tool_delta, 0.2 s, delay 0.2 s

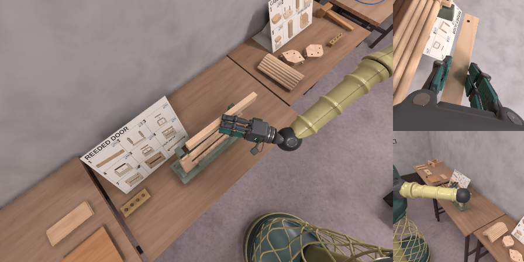R 89 635 292, -96 1 27, -1 -100 2, 40. Base. Camera 952, -3 92 39, 100 3 0

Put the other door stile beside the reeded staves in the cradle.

R539478519499504498460
